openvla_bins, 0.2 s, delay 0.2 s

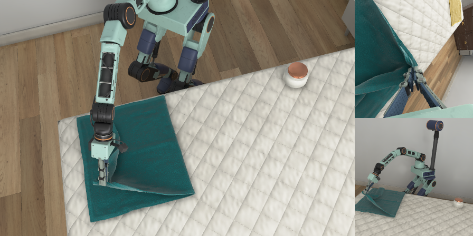R -278 232 1337, -9 90 44, -13 42 -90, 4. Camera 2039, -8 -48 -88

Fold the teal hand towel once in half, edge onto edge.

122 145 140 117 109 126 0
